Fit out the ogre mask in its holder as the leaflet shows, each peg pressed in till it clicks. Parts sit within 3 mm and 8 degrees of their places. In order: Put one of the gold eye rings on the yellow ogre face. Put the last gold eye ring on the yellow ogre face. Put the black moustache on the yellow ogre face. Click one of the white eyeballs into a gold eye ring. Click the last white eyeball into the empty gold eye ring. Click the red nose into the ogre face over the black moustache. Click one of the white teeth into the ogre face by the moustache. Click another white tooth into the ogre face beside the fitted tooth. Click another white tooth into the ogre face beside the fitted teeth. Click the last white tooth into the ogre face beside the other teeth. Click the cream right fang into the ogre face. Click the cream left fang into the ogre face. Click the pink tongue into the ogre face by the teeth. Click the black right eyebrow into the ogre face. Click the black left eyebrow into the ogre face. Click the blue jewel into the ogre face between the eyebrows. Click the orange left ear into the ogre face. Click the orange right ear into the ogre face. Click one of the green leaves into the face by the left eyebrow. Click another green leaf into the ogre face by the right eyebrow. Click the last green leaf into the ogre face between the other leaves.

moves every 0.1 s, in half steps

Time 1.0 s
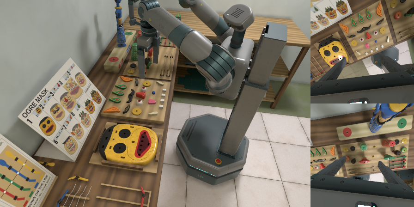C542 R471627585500600500543500590128e550592589 L493634457500600500543500590128e549586396

R504498501 L503498500
R504496501 L503494502
R504490501e494496498 L503486502e496490502
R504478501e496480499 L503476502e496476502
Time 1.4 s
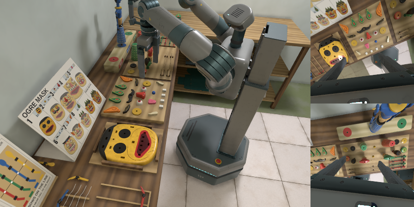C542 R471626585500600500543500590128e550592589 L493633457500600500543500590128e549586396

R506462502e497466500 L504462501e497464500
R504450501e494462495 L504452501e497454500
R504440501e489460489 L503440500e498446503
R503434500e485462483 L502432501e498442506
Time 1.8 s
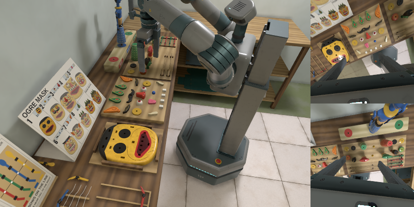C542 R471617585500600500543500590128e550585589 L493625457500600500543500590128e549578396

R504436501e487460485 L502434501e498442506
R504442501e490458490 L504438501e498444503
R504446501e494454495 L504444501e496446502
R504446501e496450499 L504444501e496446502
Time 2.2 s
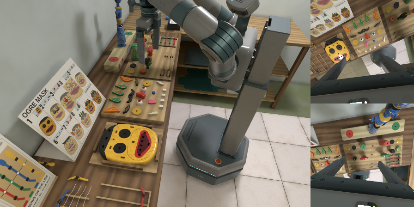C542 R471608585500600500543500590128e549577587 L493615457500600500543500590128e549568396

R507442501e494452495 L503442500e496444502
R506444502e495452496 L503444500e496446502
R506444499e495452496 L503444500e496446502
R504446501e497450498 L503444502e496446502
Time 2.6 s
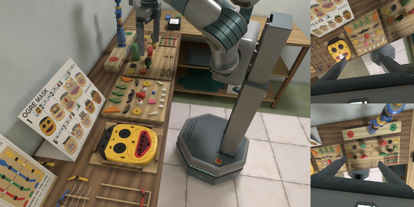C542 R471597585500600500543500590128e549567587 L493605457500600500543500590128e549559396

R504444501e494454495 L503442502e496444502
R506444502e495452496 L503442502e496446502
R506444502e494454495 L504442501e496446502
R506446502e495452496 L503444500e496446502
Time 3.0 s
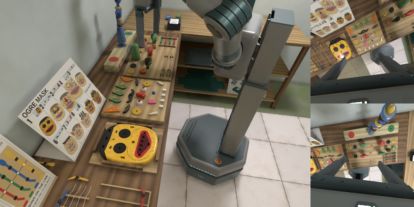C542 R471588585500600500543500590128e549557587 L493595457500600500543500590128e549549396

R506448499e496452499 L503446500e496448502
R506446499e495454496 L502446501e496448502
R504446501e496454499 L503446502e496448502
R506452502e499446504 L503450502e496448499
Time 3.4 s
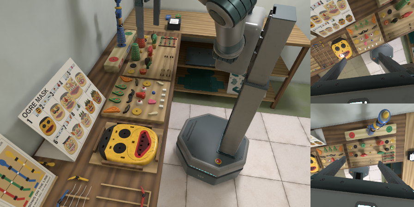C542 R471578585500600500543500590128e549548588 L493586457500600500543500590128e549540396

R506462502e506446512 L504460501e494456498
R506474502e504462508 L504474501e494470498
Re499486502 L504486501
hold
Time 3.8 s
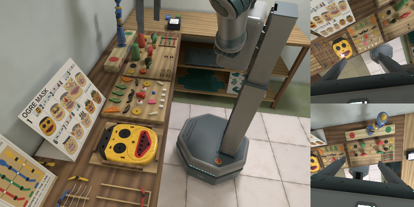C542 R471574585500600500543500590128e550540590 L493582457500600500543500590128e549534396

hold
hold
hold
hold
B500503502
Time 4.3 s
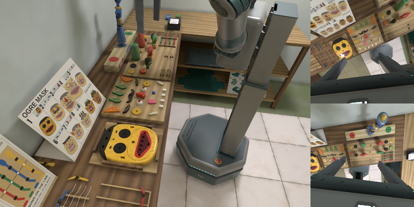C542 R471574585500600500543500590128e550540590 L493582457500600500543500590128e549534396

B499509508
B497518515
B495528522
B494536529
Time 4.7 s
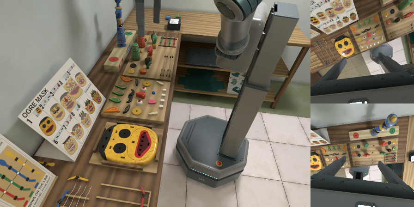C542 R467575573500600499539501592128e545540580 L494582446500600499539500592128e552534386

B493543535
B492549540
B490554544
B489558548
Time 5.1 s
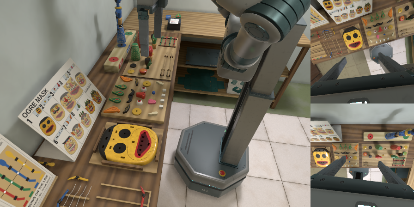C542 R456575533500600500528500596128e533540550 L497582410500600500528500596128e562534358

B489561551
B489563553
B488564553
B488563552
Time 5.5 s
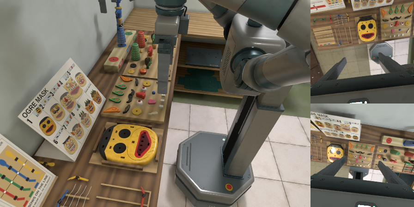C542 R449574487500600500515500599128e523540509 L507582370500600500515500599128e581534324

B489561550
B490558548
B490554544
B491548539
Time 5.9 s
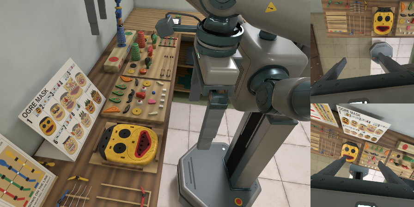C542 R449574436500600500500500600128e519539470 L523582329500600500500500600128e603533295

B493541534
B495534529
B496526522
B497517514
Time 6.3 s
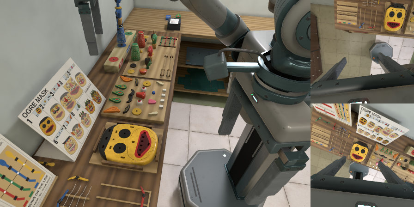C542 R454574400500600500490500600128e519539446 L539582302500600500490500599128e618533279

B499508507
hold
hold
hold
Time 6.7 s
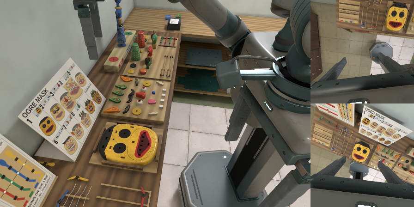C542 R454574397500600500489500599128e519540443 L540582300500600500489500599128e620533277

hold
hold
hold
hold
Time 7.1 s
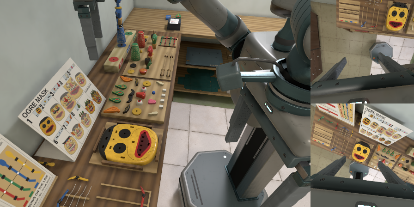C542 R455574396500600500489500599128e519540442 L540582299500600500489500599128e620534277

hold
R511498521500502500500
R520496536500504500488e503470561
R532494560500506500500
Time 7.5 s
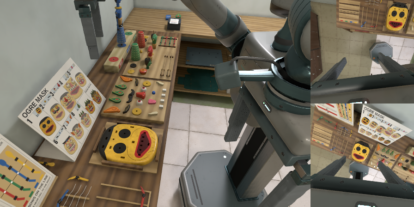C542 R455575399500600500490500599123e520537447 L540582299500600500489500599128e620534277

R540494582499506502469
R549496604
R555500618498504499478
R557514622498506499500e542460641
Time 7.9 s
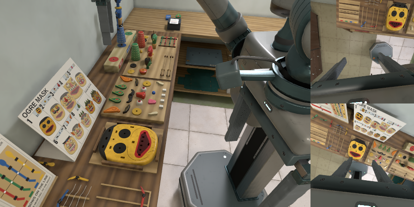C542 R461574412499600500493500600078e524527471 L540582300500600500489500599128e620534277

R555532618498506499496e539474636
R548564601500506500500e520502632
R540592582501506498500
R531616564501506498500
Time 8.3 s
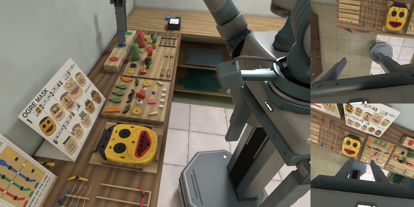C542 R470581431499600500496500600066e529525495 L540582300500600500489500599128e620534277

R525624552500506497500e477548588
R521628544498506499500
R521630539498506499500
R519632535500506500500 L503498502
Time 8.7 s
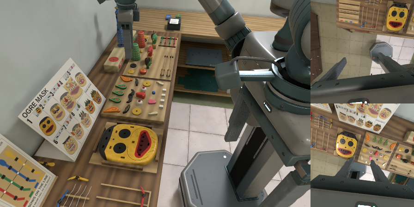C542 R474606441500600500500500600066e525532509 L540582300500600500489500599128e620534277

R517634531500506500500e464564546
R513636525
R511636521498504499500
R510636520498506499500e456580531
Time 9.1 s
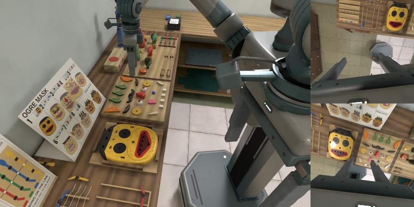C542 R476627445500600500503500600066e520543516 L540582299500600500489500599128e620534277

R509636517500506500500e455582526
R509636515499506502500
R507638513499506502500e457590517
R507638511499506502500e457592513
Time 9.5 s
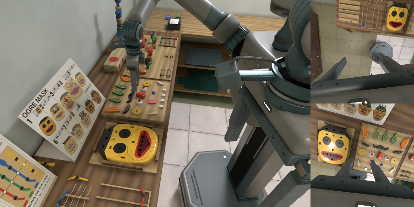C542 R477654448500600500507500600066e512557520 L540582300500600500489500599128e620534277

R507636511500506500500e459592507
R505630506500506500500e462598506
R505624506e466596504
R505606504499506502500e473580499
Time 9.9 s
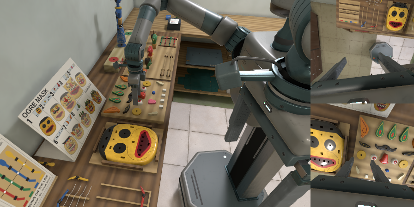C542 R478677449501600500511500599066e505574521 L540582299500600500489500599128e620534277

R502586504499506502500e479556491
R503560502499506502500
R502540501499506502500
R502520501
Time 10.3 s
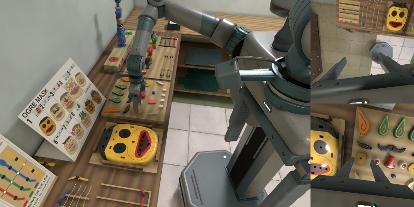C542 R478690449500600500514500599066e502582520 L540582300500600500489500599128e620534277

hold
hold
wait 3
R503496502
hold
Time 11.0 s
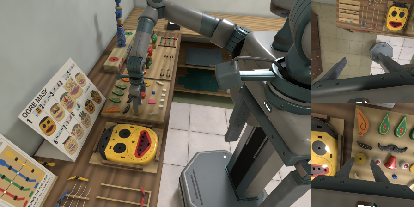C542 R478691449500600500515500599066e502582520 L540582299500600500489500599128e620534277

hold
hold
R498494496
R493494492
R492508491500498500500
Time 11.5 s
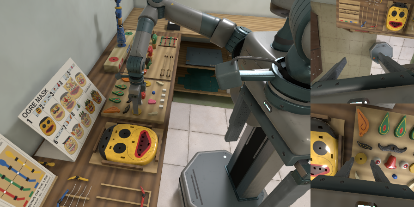C542 R477690449500600500515500599066e502582520 L540582300500600500489500599128e620534277

R495526494501498498491
R498532496
R500524500500500500500
R502512501
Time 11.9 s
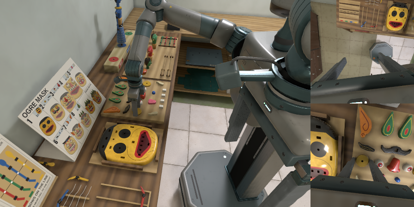C542 R476695448501600500514500599057e500585517 L540582299500600500489500599128e620534277

hold
hold
R502498501500500500495
R502500501
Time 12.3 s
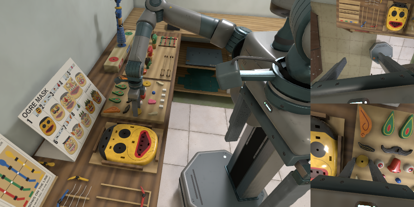C542 R477696448500600500514500599052e500585518 L540582300500600500489500599128e620534277

R502500501500500500490
R502500501500500500490
R502500501500500500490
R502500501500500500490
R502500501500500500490
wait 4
R500490500
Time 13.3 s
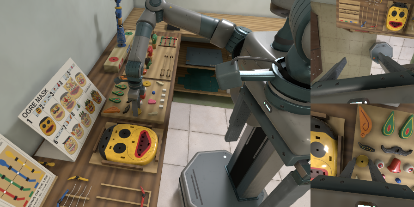C542 R477696448500600500514500599051e500585517 L540582300500600500489500599128e620534277

R501480496
R496466479
R492458461
R485458435e481480440
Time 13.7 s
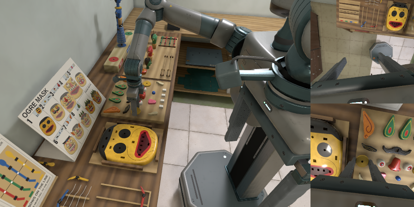C542 R475690443500600500514500599051e500583515 L540582300500600500489500599128e620534277

R479466413e474484419
R475478395
R473488385
R474494384
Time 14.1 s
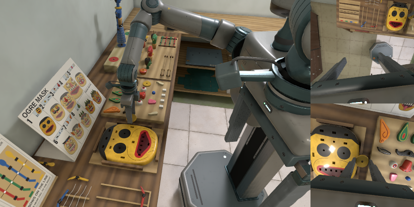C542 R471687425501600501514499599051e495582500 L540582299500600500489500599128e620534277

R474496384
R473498385e481518387
R473500385
R473502388
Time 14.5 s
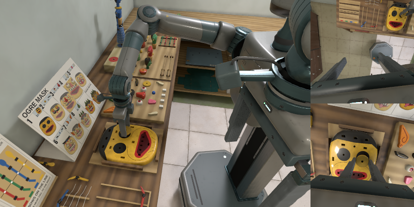C542 R466687405501600501514499599051e492585481 L540582299500600500489500599128e620534277

R475504395
R480510411
R484512432498502503500
R490516454
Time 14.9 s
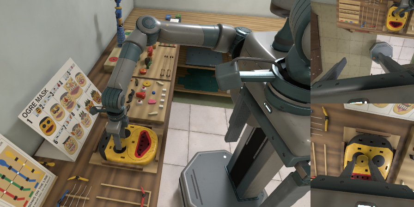C542 R463689390501600500515500599051e492590465 L540582299500600500489500599128e620534277

R494514475
R499510489
hold
hold
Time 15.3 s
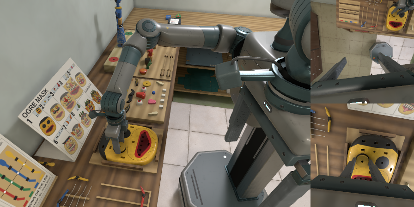C542 R462691387500600500515500599051e492592461 L540582299500600500489500599128e620534277

hold
R500500503
R500504503
R499506504
R500506503500498500500
hold
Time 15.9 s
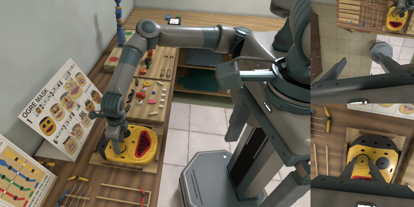C542 R462692387500600500515500599051e492593461 L540582299500600500489500599128e620534277

hold
hold
R503500502500500500510
R503498502500500500509
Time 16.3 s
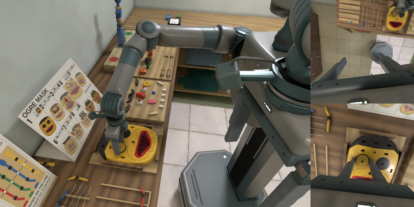C542 R462692387500600500514500599061e492593461 L540582299500600500489500599128e620534277

hold
hold
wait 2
R501484506
R503470512
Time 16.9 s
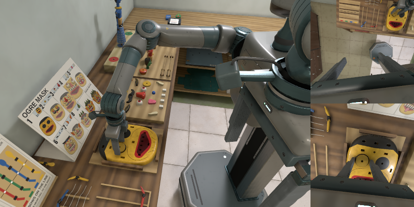C542 R462691388500600500514500599060e492593461 L540582299500600500489500599128e620534277

R509458535e501466531
R516458561e502458557
R523468591
R527480612
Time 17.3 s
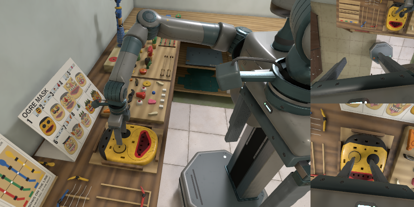C542 R464685398499600500514500599060e492586471 L540582299500600500489500599128e620534277

R530492624
R530496627501500498503
R530498627e519482613
R530498627e524484612
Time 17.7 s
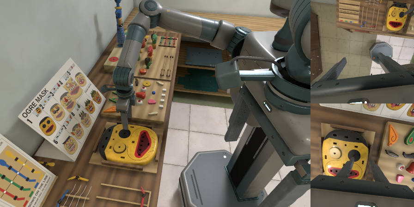C542 R469684420499600500514500599063e494582491 L540582300500600500489500599128e620534277

R532500629e530486612
R532498629e536490614
R532498629e540494612
R530498627e545496611
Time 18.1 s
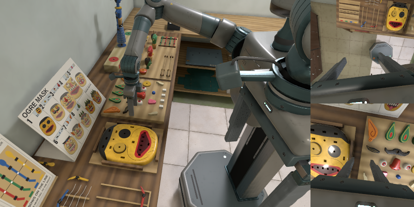C542 R474684442499600500514500599063e500579512 L540582299500600500489500599128e620534277

R530500627501500498503e551500610
R532500626e557512612
R532498626e565522616
R532498626e573542622
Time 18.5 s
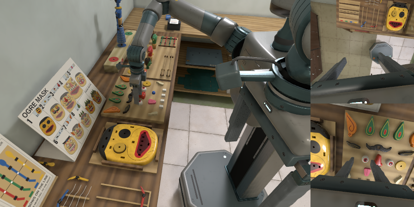C542 R478684461500600500514500599066e509581532 L540582299500600500489500599128e620534277

R530498627
R531500630
R530500627
R530500624e593538592
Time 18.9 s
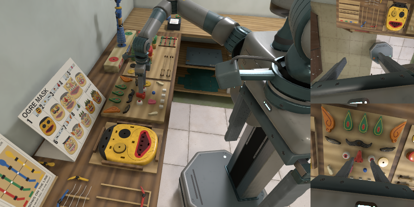C542 R483684486500600500514500599066e524587552 L540582300500600500489500599128e620534277

R529502619e593542585
R529508613e587536570
R524514597
R518520575
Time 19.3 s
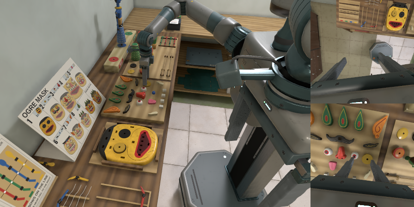C542 R487686503500600500514500599066e540593565 L540582300500600500489500599128e620534277

R513522548
R508520526
R504512511
hold
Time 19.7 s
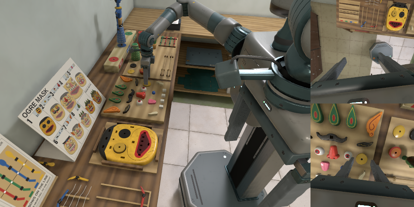C542 R488689510500600500514500599066e544596568 L540582300500600500489500599128e620534277

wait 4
R501500498
hold
hold
R503498500
hold
hold
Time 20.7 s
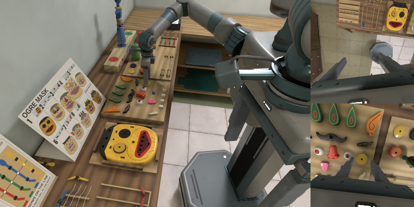C542 R488690510500600500514500599066e544596568 L540582300500600500489500599128e620534277

R501502498500500500491
R500508497
R500522497
R501530498
